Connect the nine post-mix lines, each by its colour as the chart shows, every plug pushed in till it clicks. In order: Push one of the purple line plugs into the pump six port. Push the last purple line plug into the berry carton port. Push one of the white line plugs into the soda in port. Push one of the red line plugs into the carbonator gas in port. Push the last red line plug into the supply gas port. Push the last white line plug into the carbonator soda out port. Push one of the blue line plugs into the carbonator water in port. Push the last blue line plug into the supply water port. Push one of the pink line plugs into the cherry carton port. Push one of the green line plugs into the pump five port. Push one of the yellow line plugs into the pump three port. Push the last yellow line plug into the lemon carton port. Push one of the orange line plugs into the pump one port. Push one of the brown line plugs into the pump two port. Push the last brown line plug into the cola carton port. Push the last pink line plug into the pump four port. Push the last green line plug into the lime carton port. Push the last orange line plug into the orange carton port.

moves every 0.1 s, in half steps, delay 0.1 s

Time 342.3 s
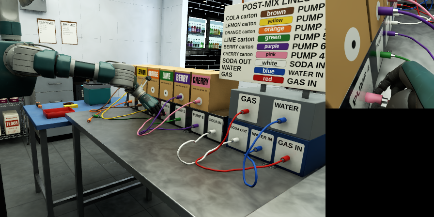C513 R500571564554578532551500414004t514537623i516566626m507545562r490543556l478542551e457515492

R447460482500484498500t500492501i498502499m500499504r500500503l500499503
R443466494500472500500m500498507r500499504
R448472506500466500500t501493501i500501500m500499508r500498507l501498506
R453478513500464500500t501498501i501497500
R455482517500462500500m500501504r500500503l500500503
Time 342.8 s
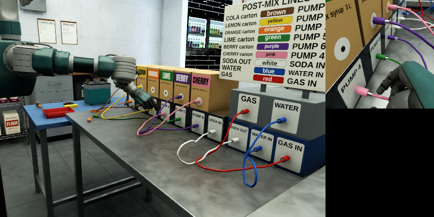C513 R488563562548578541565500424012t514528624i514569626m507543568r490541560l478540554e460507484

R455482519500462500500i500498500r500500502l500500502
R457484521500462500500m499500502r500500502l500500502
R460486525500462500500m499500502
R462490527500462500500r500500502
R464490529502460500500
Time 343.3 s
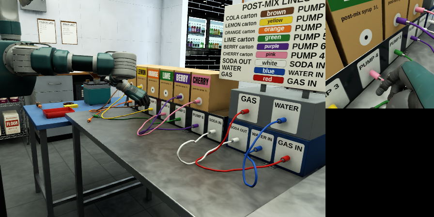C513 R476559568531578554587500451012t515528624i515566626m506544573r490541565l478539559e461504478

R468492530502460500500m500500501
R470494532502462500500
R470498534500462500500
R468500534500462500500
R466498530502462500500
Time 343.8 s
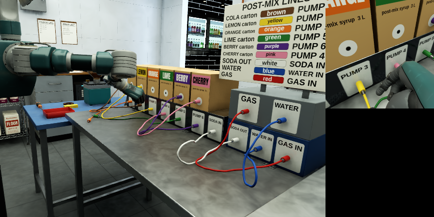C513 R469558576513577562598500480012t515528624i515566626m506543574r490541566l478539559e461503475

R464498527502462502500
R459498521502462502500
R457498517500462500500
R451498513500462500500
R447498512502462500500
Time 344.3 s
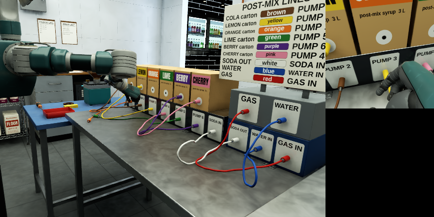C513 R458558583488577562598500518012t515528624i515566626m506543574r490541566l478539559e461502472

R444502506502462500500
R444504502500462500500
R442506496500462502500
R439508494500460502500
R437514488500460500500
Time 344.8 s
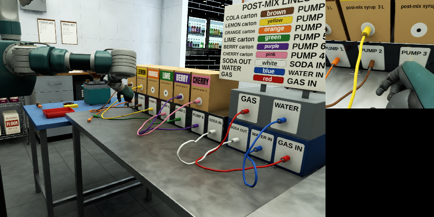C513 R443559584468577555586500551012t515528624i515566626m506543574r490541566l478539559e462502470

R435520484502462500500e498488500
R433526481502462502500e500488500
R432528477500462502500e500494500
R434532474500464500500
R440532476500468500500
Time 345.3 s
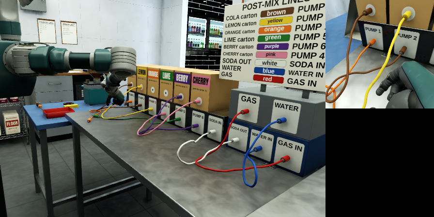C513 R426564580450576541564500577012t515528624i515566626m506543574r490541566l478539559e462500469

R452524479500476500500e500512502
R465518484500482500500e502510500
R479510491500490500500e500504502
Re500498502
hold
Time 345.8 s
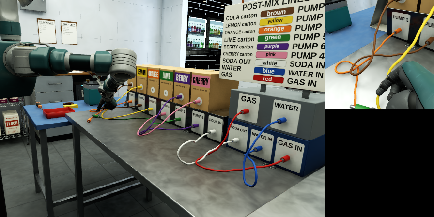C513 R415570575443577531547499588012t515528624i515566626m506543574r490541566l478539559e462502470

hold
hold
hold
R498500498
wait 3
R482516505
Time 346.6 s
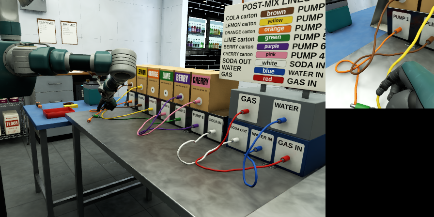C513 R415571575443577530547500588012t515528624i515566626m506543574r490541566l478539559e462502470

R466534508
R464542508e495562512
R474538508500500500500e494558504
R486532505e494546500
R494524500
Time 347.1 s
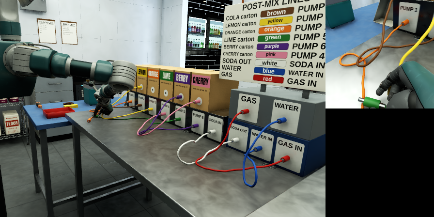C513 R409579577443577530546500589012t515528624i515566626m506543574r490541566l478539559e461513472

R496516500
R496512500
R498508500
Rt499500500
hold
Rt499502500i500497500
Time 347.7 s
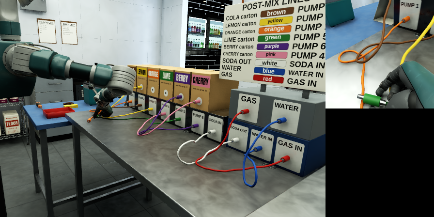C513 R409582577443576530546499589012t516528624i515566625m506543574r490541566l478539559e460518472

Rt499505500i500495500
hold
R496508498t499505500i500494500
Rt499505500i500494500
Ri500493500
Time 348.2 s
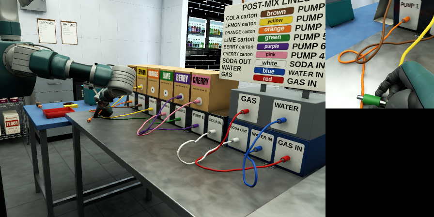C513 R409582577443576531546499589006t516532625i516562626m506544574r490541566l478539559e460518472

Rt499510497i501488496m500500499r500500499
Rt501521493i504478492m500500497r500500497l501500498
Rt502529488i505470486
Rm500500497r500500497l501501497
Rm500500497r500500497
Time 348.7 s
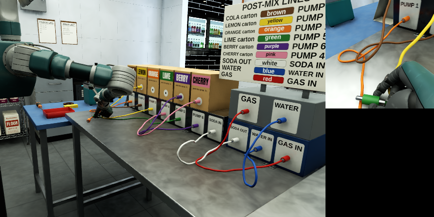C513 R409582577443576530546499589002t517534625i518560626m506544571r490541564l479539557e460518472

Rm500500497l500500498
Rm500500497r500500497l500500498
hold
R496504498m500500497r500501497l500501498
R494492496
R489478493m500500497r500501497l500501498
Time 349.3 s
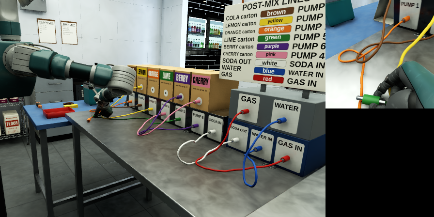C513 R409582577443576530546500589002t517535625i517560626m506544567r490541560l479540554e460518472

R487466491t502524491i503474489m500500497l500501498
R487460491t501517495i501482494r500501498
R489458489500502500500t501514496i501485495m500501498l500501498
R489460483500506500500l500500499
R492462476500512500500r499501499
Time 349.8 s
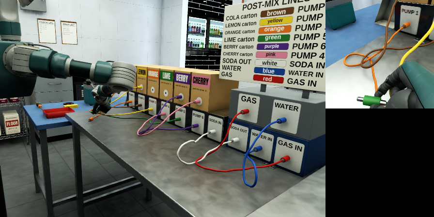C513 R406574575443577530547500588003t514534625i515560626m506544563r490542556l478542551e461514470

R494466472500516500500
R496470470500518500500
R496474470500518500500
R498474470500518500500
R502474470500520500500
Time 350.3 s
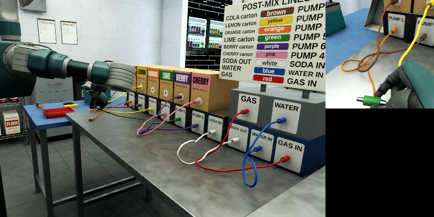C513 R406565568448576538559500581004t514533625i516560626m506545563r489543556l478542551e461514462

R506474474500520500500
R510478477498522500500
R515482483498522498500
R521484487500524498500
R527484490500524500500
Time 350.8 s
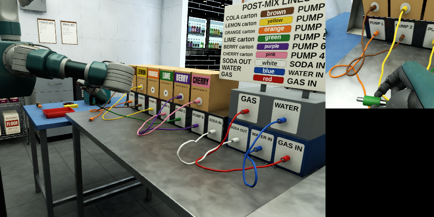C513 R409559561456577547573500568004t514533625i516560626m506545563r489543556l478542551e460514456

R532486492500524500500
R536486496498526498500
R538488495498526498500
R540488497500528498500
R542488497500528498500
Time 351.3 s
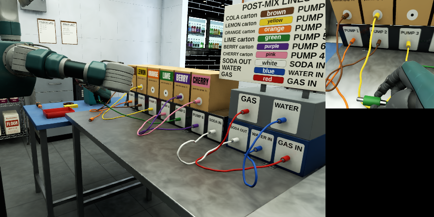C513 R419556560468577555587500550004t514533625i516560626m506545563r489543556l478542551e460513454

R542488497498528500500
R544486497498530500500
R544486497498532498500
R546486497498532498500
R548486497500532498500e503488510
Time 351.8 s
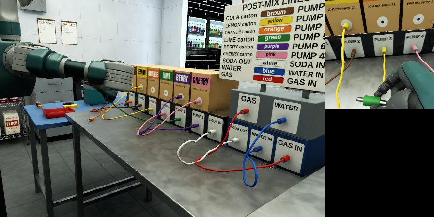C513 R431552559484577561597500525004t514533625i516560626m506545563r489543556l478542551e460513455

R548484497500532498500
R550484497498534498500
R550484499498534500500
R552484498498536500500
R552484498498536500500
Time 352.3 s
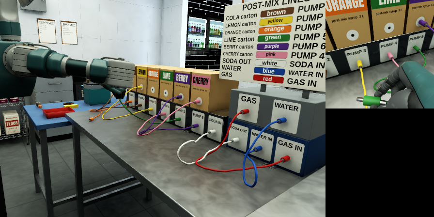C513 R444549558501578563600500498004t514533625i516560626m506545563r489543556l478542551e461510459

R554484498498536498500
R556482498498538498500
R558482498498540498500
R558482498498540500500e502478528
R558484498498540500500e502464528
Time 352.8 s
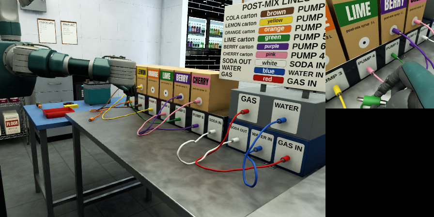C513 R462544557523579557593500462004t514533625i516560626m506545563r489543556l478542551e461509466

R560482500500540500500e502454530
R564484500498540498500
R568488501498538500500
R571494505498536500500
R573500509500534500500
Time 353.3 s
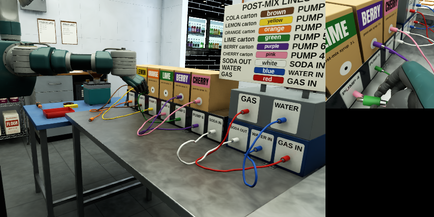C513 R479541556541580545574500432004t514533625i516560626m506545563r489543556l478542551e461501474

R561506510500526498500t503516495i502484494
R547508509500518498500t503519494i503481493
R524506504t504522492i504479492
R506500502500502500500t502515495i502485495
hold
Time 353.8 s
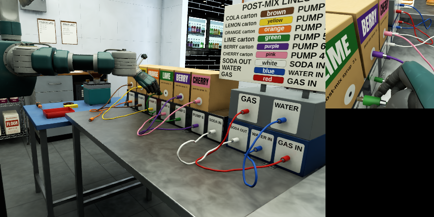C513 R495542558549580535558500419003t515534625i516559626m506545563r489543556l478542551e460502481

hold
hold
hold
hold
hold
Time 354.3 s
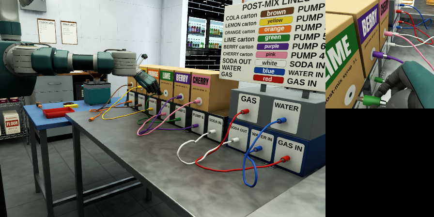C513 R495542558549580535558500419004t515533625i515560626m506545562r489543556l478542551e460502481

hold
hold
hold
hold
hold
